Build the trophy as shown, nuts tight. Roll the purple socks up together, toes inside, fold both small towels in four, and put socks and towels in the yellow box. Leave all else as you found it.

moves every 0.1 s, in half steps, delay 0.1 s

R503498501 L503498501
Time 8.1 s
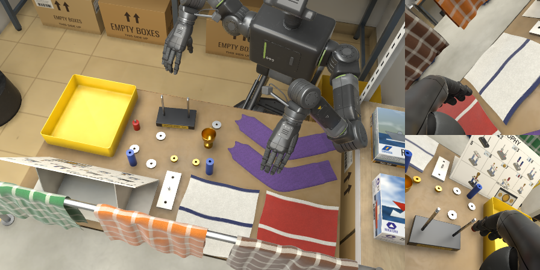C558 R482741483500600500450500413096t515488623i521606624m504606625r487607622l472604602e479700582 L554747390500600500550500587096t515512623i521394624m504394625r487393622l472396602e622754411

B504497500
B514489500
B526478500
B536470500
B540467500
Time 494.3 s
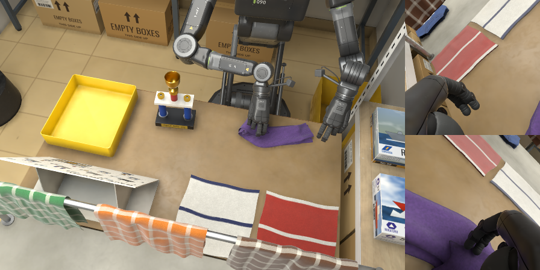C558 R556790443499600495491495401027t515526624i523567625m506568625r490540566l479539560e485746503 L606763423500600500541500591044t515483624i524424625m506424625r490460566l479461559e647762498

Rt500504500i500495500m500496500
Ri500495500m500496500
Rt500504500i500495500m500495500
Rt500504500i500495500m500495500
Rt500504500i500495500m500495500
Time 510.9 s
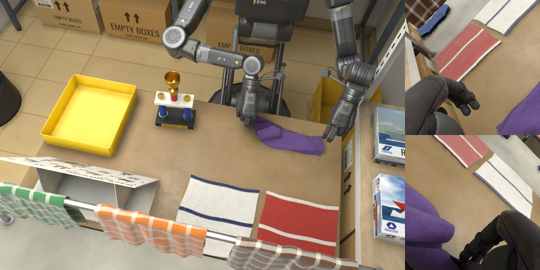C558 R545782445500600500487499401000t514538625i523549625m505550625r490543556l478542551e475737503 L611763422500600500541500591044t515483625i524424625m506424625r490460566l479461559e643765499

hold
hold
hold
R499496508500506500500
R498492514500516500500
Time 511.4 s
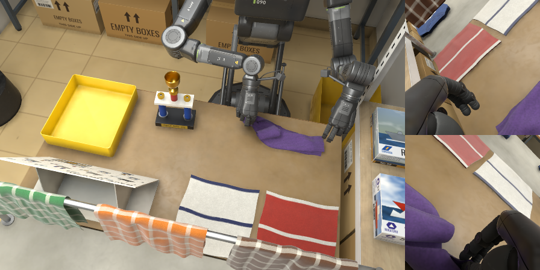C558 R545783445500600500487500401000t514538625i523549625m505550625r490543556l478542551e475737503 L611763423500600500541500591044t515483625i524424625m506424625r490460566l479461559e640766499

R498488523500526500500
R498486529500530500500e517502491
R501486530500534500500
R499488531500534500500
R501490530500534500500
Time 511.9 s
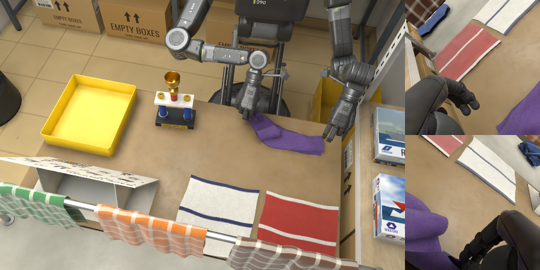C558 R544780451500600499464500407000t514538625i523549625m505550625r490543556l478542551e478738502 L611763423500600500541500591044t515483625i524424625m506424625r490460566l479461559e640766499

R501494532500534502500
R503498534500536502500e529502489
R504500536500536500500e524490486
R506504536500534500500e521474480
R508508537502534500500e522456472
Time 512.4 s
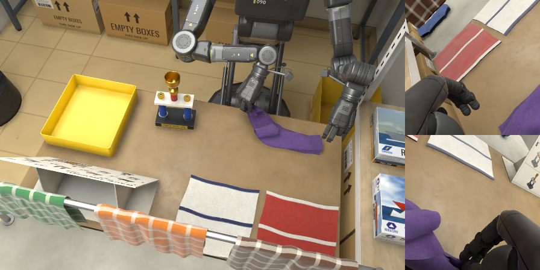C558 R545780459500600499438499422000t514538625i523549625m505550625r490543556l478542551e484740500 L611763423500600500541500591044t515483625i524424625m506424625r490460566l479461559e640765499

R508508535502534500500e523440468
R505506532500532500500e522442470
R502504524500524500500e519460481
R501502518500516500500e514476488
R500500510502508500500e507488495
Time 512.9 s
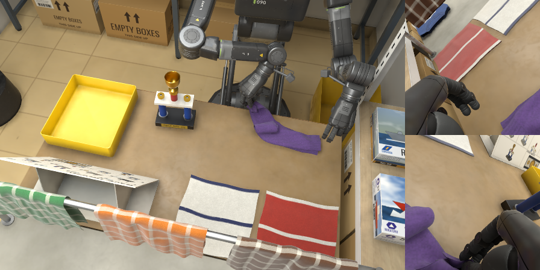C558 R547782466500600499420499440000t514538624i523549625m505550625r490543556l478542551e490728493 L611763423500600500541500591044t515483625i524424625m506424625r490460566l479461559e640766499

hold
hold
hold
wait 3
R501500508500494500500
R504502514500486500500e497484496
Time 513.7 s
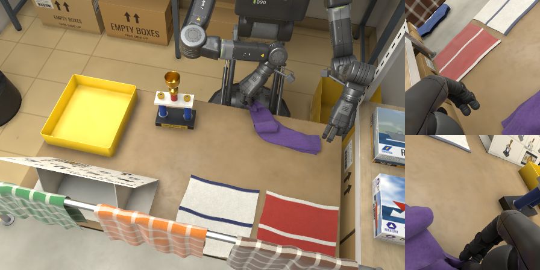C558 R547782467500600500419500441000t514538624i523549625m505550625r490543556l478542551e491727493 L611763423500600500541500591044t515483625i524424625m506424625r490460566l479461559e640766499

R507506519500476500500e497470494
R510506523500472500500e497460492
R512508526500468500500e499462494
R512508526500468500500e497474496
R512508526500468500500e494486499
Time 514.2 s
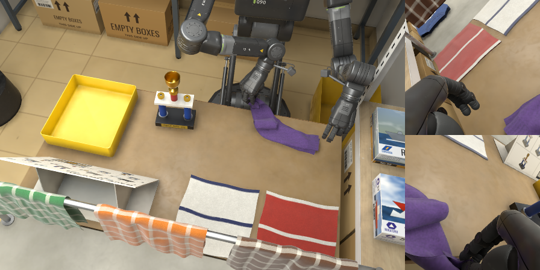C558 R549784472499600500434500425000t514538624i523549625m505550625r490543556l478542551e490720492 L611763423500600500541500591044t515483625i524424625m506424625r490460566l479461559e640765499

R510508527500470500500e494496501
R510508525500470498500e490494502
R510508523500472498500
R507506517500478500500
R504502512500486500500
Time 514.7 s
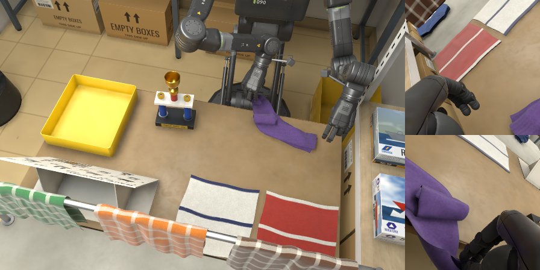C558 R552787477500600500455500411000t514538624i523549625m505550625r490543556l478542551e489718492 L611763423500600500541500591044t515483625i524424625m506424625r490460566l479461559e640766499

R501500506
R501498504
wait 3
Rt505529486i496486494m500488493r499500501
Rt503514494i500501500m501499498r499500503l501498502
Rt501495499i500512500m501512500r500499505l500499504
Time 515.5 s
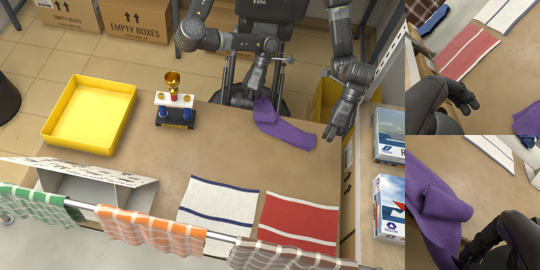C558 R553787478500600500458500409000t514538624i524549625m505550625r490543556l478542551e488718492 L611763423500600500541500591044t515483625i524424625m506424625r490460566l479461559e640766499

Rt501489500i499517501m501516501r500498505l500498505
Rt501485501i499517499m500516501r500499504
Rt500491501i500510499m500508501l500500502
Ri500503499m500502500r500500502l501500502
Rm500499500r500500502
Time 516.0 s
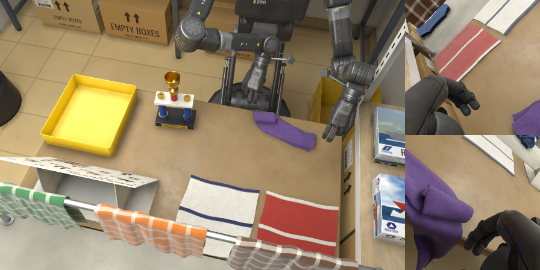C558 R553787478500600500458500409027t515526624i523568625m506568625r490542562l478540557e488718492 L611763423500600500541500591044t515483625i524424625m506424625r490460566l479461559e640766499

Rr500500502l501500502
Rm500499500
R498496502r500499501l500500501
R498492502r500499501
R498486502
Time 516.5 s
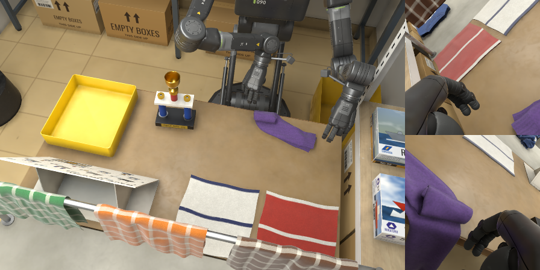C558 R553787478500600500458500409026t515526625i523567625m506567625r490541565l478539559e488718492 L611763423500600500541500591044t515483625i524424625m506424625r490460566l479461559e640766499

R500480502r500499501
R500472500
R498464500
R498468502
hold
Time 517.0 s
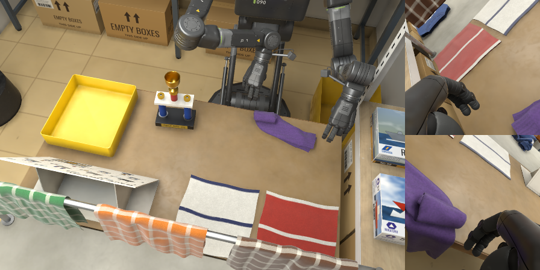C558 R553781478500600500458500409026t515526625i523567625m506567625r490540566l478539559e487715492 L611763423500600500541500591044t515483625i524424625m506424625r490460566l479461559e640766499

R498494502
hold
hold
hold
hold
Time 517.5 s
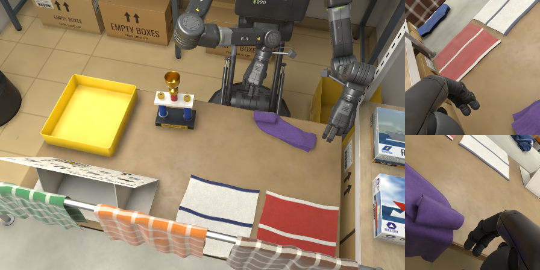C558 R553780478500600500458500409026t515526625i523567625m506567625r490540566l478539559e487714492 L611763423500600500541500591044t515483625i524424625m506424625r490460566l479461559e640766499

hold
hold
hold
hold
hold
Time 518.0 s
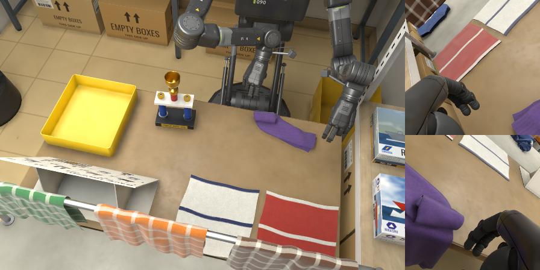C558 R553780478500600500458500409026t515526625i523567625m506567625r490540566l478539559e487714492 L611763423500600500541500591044t515483625i524424625m506424625r490460566l479461559e640766499

hold
hold
hold
hold
hold
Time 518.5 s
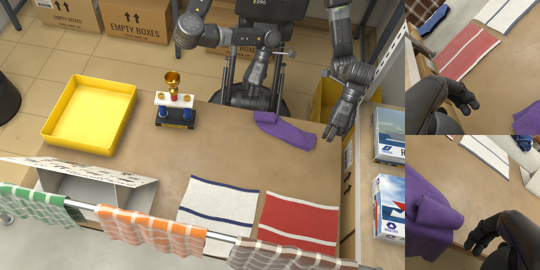C558 R553780478500600500458500409026t515526625i523567625m506567625r490540566l478539559e487714492 L611763423500600500541500591044t515483625i524424625m506424625r490460566l479461559e640766499

hold
hold
R503498491500496500500t500502500m500498500
R507498479500492500500t500506500i500494501m500495500
R510498462498490500500i500491501m500495500
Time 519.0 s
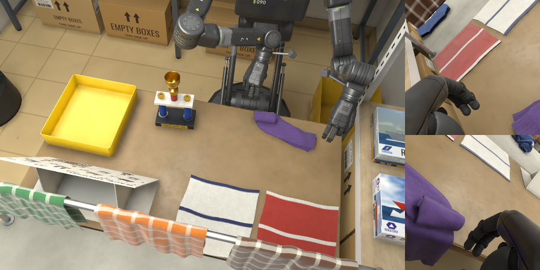C558 R553780477500600500460500408024t515527625i523567625m506566625r490540566l478539559e487714492 L611763423500600500541500591044t515483625i524424625m506424625r490460566l479461559e640766499

R512498451498488500500t500505500i500495500m500495500e504484497
R515498445498486500500t500501500i500498499m500499500
R517498443498484500500t501508497i499495498m500496498r500500499
R517498441498484500500t500502500i500498500m500498500r501500500
R517496441498484498500t500505499i500499500m500498500r500500499
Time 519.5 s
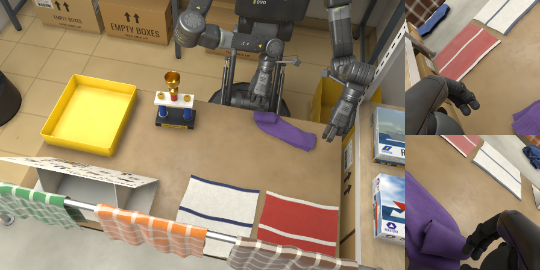C558 R557780464499600499471499404008t516536623i523558625m506559624r490540566l478539559e488711491 L611763422500600500541500591044t515483625i524424625m506424625r490460566l479461559e640766499

R515498441498484498500t501512496i499496498m500495498r500501498l501500498
R515502445498486500500t500499500i500501500m500500501r499500500l500500501e510494496
R513512453498488500500t500501500i500499500m500499500l501500500e514500496
R512524462498492498500t500505499i500497500m500497499r500500498l500500498e512512498
R506534473500496498500t501511496i499494498m500494497l501500497e512522498
